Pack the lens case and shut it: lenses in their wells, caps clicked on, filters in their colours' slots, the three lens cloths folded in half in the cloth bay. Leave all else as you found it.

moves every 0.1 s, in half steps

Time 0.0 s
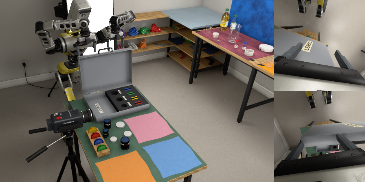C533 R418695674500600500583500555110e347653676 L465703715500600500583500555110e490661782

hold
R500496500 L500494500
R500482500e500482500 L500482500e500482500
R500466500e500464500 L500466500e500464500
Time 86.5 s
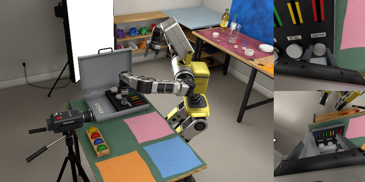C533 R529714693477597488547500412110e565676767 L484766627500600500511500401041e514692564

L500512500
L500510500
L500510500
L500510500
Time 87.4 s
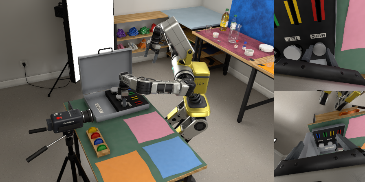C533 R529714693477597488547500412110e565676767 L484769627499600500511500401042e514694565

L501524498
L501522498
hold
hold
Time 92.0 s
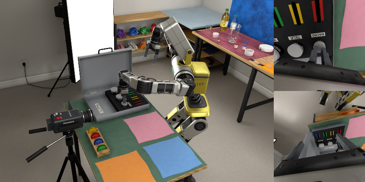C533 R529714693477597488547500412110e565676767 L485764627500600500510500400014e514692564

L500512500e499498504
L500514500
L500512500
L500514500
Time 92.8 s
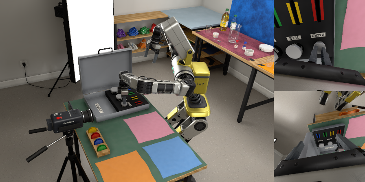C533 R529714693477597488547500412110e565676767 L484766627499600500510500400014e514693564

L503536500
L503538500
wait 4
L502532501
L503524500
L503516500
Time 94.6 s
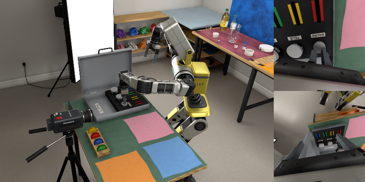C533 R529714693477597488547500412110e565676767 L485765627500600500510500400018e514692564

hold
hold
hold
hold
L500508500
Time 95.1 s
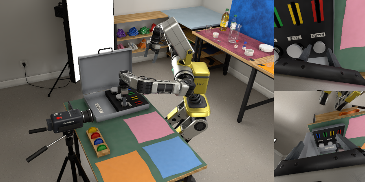C533 R529714693477597488547500412110e565676767 L485765627500600500510500400052e514692564

L500516500
L500520500
L500518500
hold
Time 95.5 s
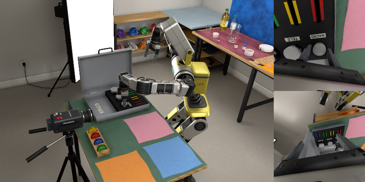C533 R529714693477597488547500412110e565676767 L485769627501600500510500400052e514694564

hold
hold
L500500500500500500460
L500500500500500500460
L500500500500500500460
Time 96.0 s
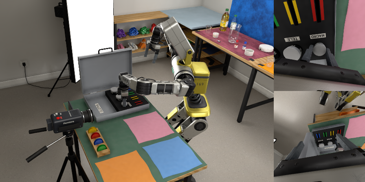C533 R529714693477597488547500412110e565676767 L485769627500600500510500400041e514694564

L500500500500500500490
L500500500500500500490
L500500500500500500490
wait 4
L500496500
L499492502
L499490502
L500492500
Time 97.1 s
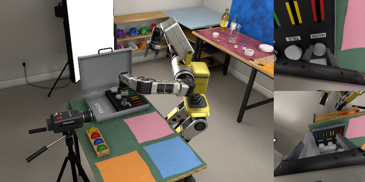C533 R529714693477597488547500412110e565676767 L484768627500600500510500400041e514694564

hold
L500498500
L500498500
hold
hold
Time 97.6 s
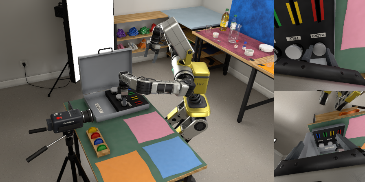C533 R529714693477597488547500412110e565676767 L484767627500600500510500400041e514693564

hold
L500504500
L500508500
L501510498
L501508498
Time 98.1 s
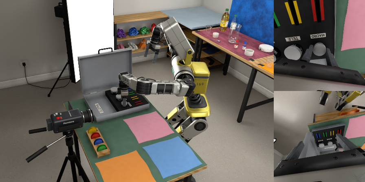C533 R529714693477597488547500412110e565676767 L485769627501600500510500400041e514694564

L500506500
hold
hold
L500502500500500500513
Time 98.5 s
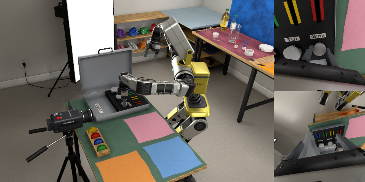C533 R529714693477597488547500412110e565676767 L485769627500600500510500400041e514694564

hold
hold
hold
L500498500
hold
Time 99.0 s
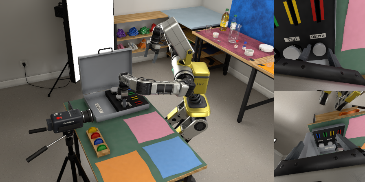C533 R529714693477597488547500412110e565676767 L485769627500600500510500400054e514694564

hold
L500500500
hold
L500498500
L500488500
L500476500
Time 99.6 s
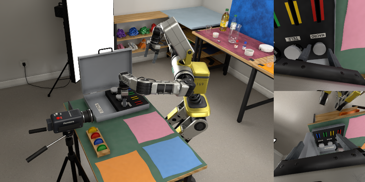C533 R529714693477597488547500412110e565676767 L485767627500600500510500400054e514694564

L500462497
L498454493500498500497e510472493
L489452472499496502500
L479456444498494503497
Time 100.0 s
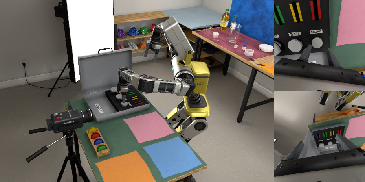C533 R529714693477597487547500412110e565675767 L483758623499600500512500401050e516689562

L472472424499492504500
L468490413499490504497
L467498408498490506500
L467498408498490506500
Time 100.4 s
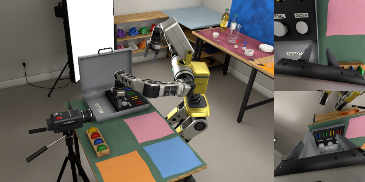C533 R529714693477597487547500412110e565676767 L476755604495600499519500402047e523689550

L465498406498490506500e530504460
L467498408498490503495e528504466
L466498409498490506500e526508469
L466498409498490506500e524512471
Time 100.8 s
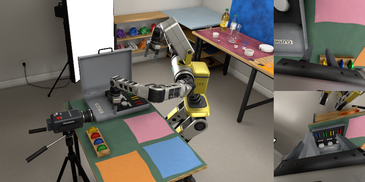C533 R529714693477597487547499412110e565676767 L469755584492600497526499404042e529691542

L467496408498490506500e520508477
L467498408498488506495
L466498409498488506500
L466498409498490503500
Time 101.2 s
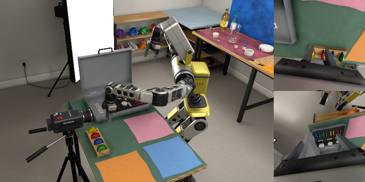C533 R529714693477597488547500412110e565676767 L461754563489599495534500406037e533693537

L466496409496490505500
L469498409498490506496
L469502412498490506500
L469508419498492506500
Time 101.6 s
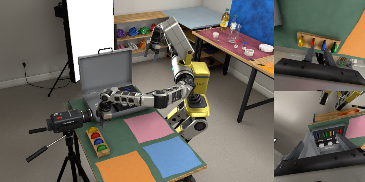C533 R529714693477597488547500412110e565676767 L454754544485599493541500409033e534696536

L476520442498494503500
L485530466499496502500
L492534484
L496532495
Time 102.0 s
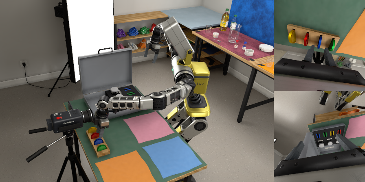C533 R529714693477597488547500412110e565676767 L451760537485598492543500410033e532699537

L498526499
L500522500
L500514500e499498502
hold
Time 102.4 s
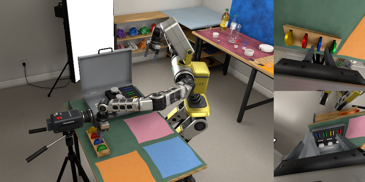C533 R529714693477597488547500412110e565676767 L451764537484598492543500410033e531701537

hold
L499500502
hold
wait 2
L498508499500500500497
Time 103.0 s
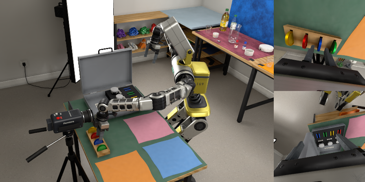C533 R529714693477597488547500412110e565676767 L451765537484598492543500410033e531700538

L497516498500500500495
L497522498
L497522498
L497520498
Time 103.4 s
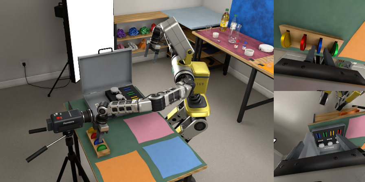C533 R529714693477597488547500412110e565676767 L450769536484598492543500410028e530702538

L496516499
L498510499
L500504500502498501497
hold
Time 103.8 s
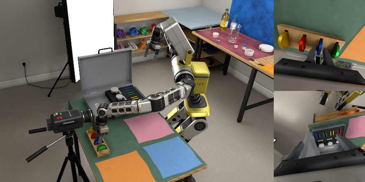C533 R529714693477597488547500412110e565676767 L450771536484598493544500410025e530703539

L500500500500500500500
hold
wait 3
L500500500500500500475
hold
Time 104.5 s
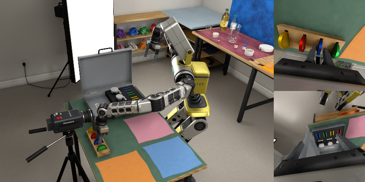C533 R529714693477597488547500412110e565676767 L450771536484598492544500410024e530703539

hold
hold
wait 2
L500488500
L500476500
